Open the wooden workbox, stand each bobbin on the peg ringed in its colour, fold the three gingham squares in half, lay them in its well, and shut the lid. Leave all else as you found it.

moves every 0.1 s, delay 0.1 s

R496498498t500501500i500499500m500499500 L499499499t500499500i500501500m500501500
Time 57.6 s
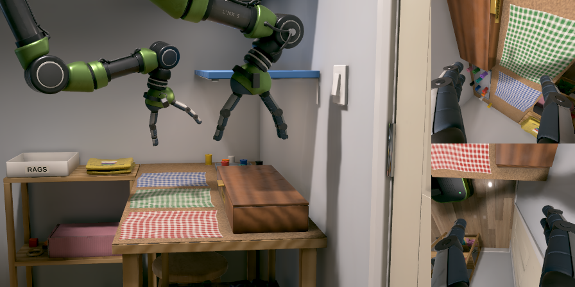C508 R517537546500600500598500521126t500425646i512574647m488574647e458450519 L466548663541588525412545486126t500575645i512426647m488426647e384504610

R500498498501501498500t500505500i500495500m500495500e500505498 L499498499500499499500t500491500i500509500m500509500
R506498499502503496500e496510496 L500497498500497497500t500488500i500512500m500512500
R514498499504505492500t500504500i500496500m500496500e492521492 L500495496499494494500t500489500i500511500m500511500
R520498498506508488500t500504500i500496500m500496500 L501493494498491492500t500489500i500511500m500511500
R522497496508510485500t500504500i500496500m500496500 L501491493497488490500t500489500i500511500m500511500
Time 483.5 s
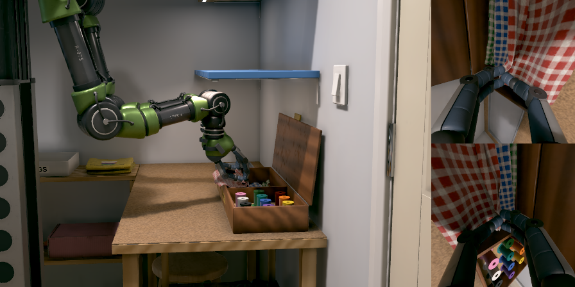C508 R518582646561579506579439507000t500491646i512503647m488502646e423533604 L514583691561579505421561493000t500505645i512495646m488496645e410535699

R519511501499500508500 L518511501499500509500
R518512501499500509500 L518512501499500510500
R518513502499500509500 L518513501499500510500
R517513501500500509500 L517513501499500508500
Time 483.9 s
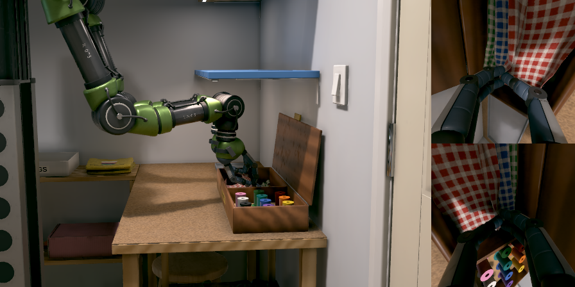C508 R524586646554584505584446508000t500491646i512503647m488502646e432530608 L520586692553584505416554493000t500505645i512495646m488496645e420532699

R515511501500500507500 L514511501499500506500
R511509500500500505500 L511509501500500504500
R506505501 L507505500500500503500
L503502500
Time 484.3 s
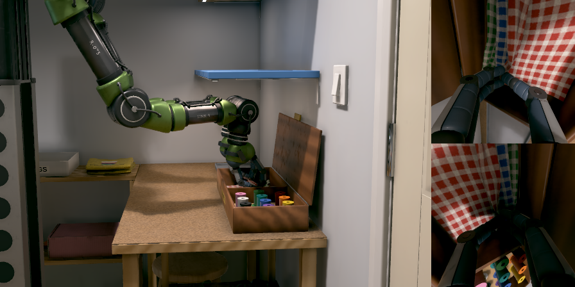C508 R529590647548588504587452508000t500491646i512503647m488502646e439526610 L525590692547588504412548492000t500505645i512495646m488496645e428528698

hold
hold
hold
R501501499 L501500500
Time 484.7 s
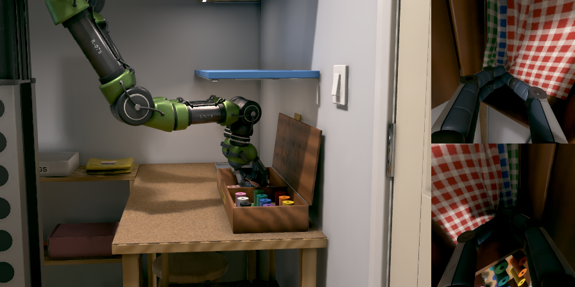C508 R530591647547588504588453508000t500491646i512503647m488502646e440526611 L525591692546588504412547492000t500505645i512495646m488496645e429528698

R502503500 L502501500500500499500
R504504500500500501500 L504502500
R504504500 L505502500
hold
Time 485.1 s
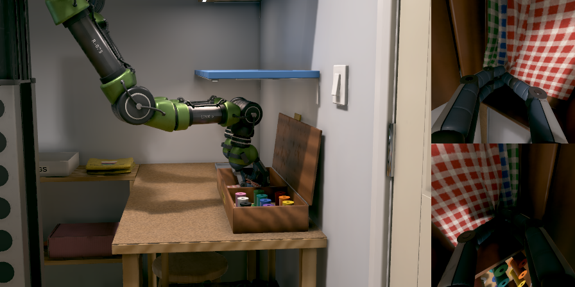C508 R530592647547588504588453508000t500491646i512503647m488502646e441525611 L526591692547588504412547492000t500505645i512495646m488496645e429528698

hold
hold
L499499500
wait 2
R500501500500501499500t500525485i500480489m500483490 L499500500t500477486i500518490m500515492
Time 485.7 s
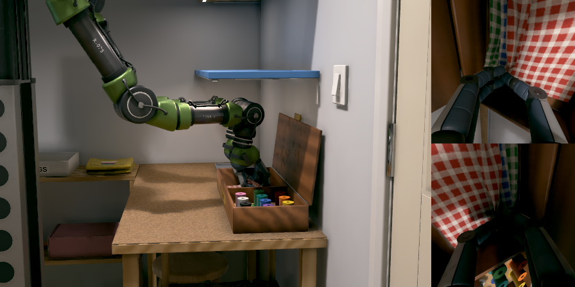C508 R531592647546589504588453508000t500491646i512503647m488502646e442524611 L527592692547588504412547492000t500505645i512495646m488496645e430527698

R500502500t500512493i500493495m500495496 Lt500491494i500507496m500504497
Rt500497499i500508499m500509500 L500500500t500506499i500494499m500493500
R500501500t500492500i500513500m500513501 L500500500500500501500t500512500i500490500m500488501
R501501500500500501500t500490501i500514501m500514501 L502500500t500513501i500488501m500487502
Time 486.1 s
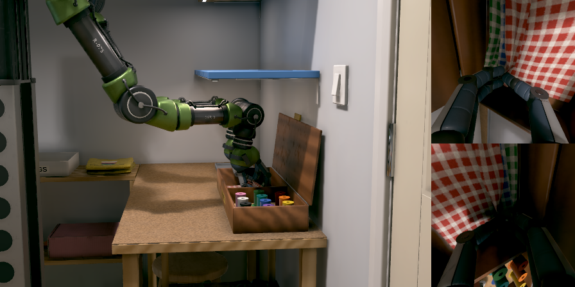C508 R532593647547588504588453507000t500491645i512506646m488506646e442524611 L527592692547588504412547492000t500507644i512493645m488493645e430527698

R503500500500500502500t500493501i500509501m500509501 L503500500500500502500t500508501i500492501m500492501
R504499500t500498500i500503500m500503500 L504500500i500497501m500497501
R506499500 L506500500
R507499500500500501500i500499500 L507499500500500502500m500501500
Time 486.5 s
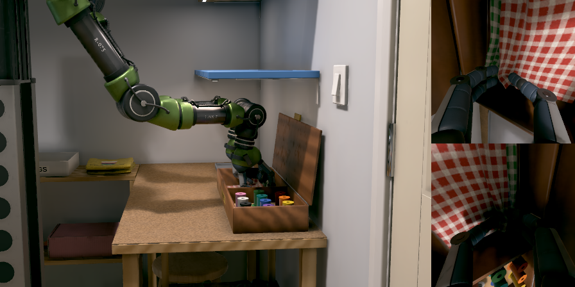C508 R533593647546589504589454507017t500483646i512517647m488517647e444523612 L528592692545589504411546492017t500518645i512483647m488483646e432526698

R508499500500500502500 L508499501500500502500i500501500m500501500
R508499500 L508498501
R509498500 L508499501
R508499500 L508498500
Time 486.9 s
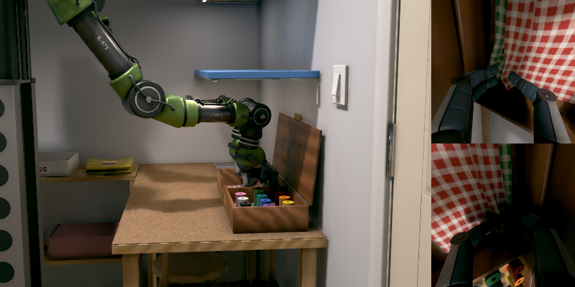C508 R536593647544590504589456507016t500483645i512516647m488516647e448520613 L532592693544590504411544492016t500518645i512484647m488484647e437524698

R507498501 L506499500
R505497501 L505497500
R502496500500500499500 L503496500
R499493500500500497500 L500493500500500497500
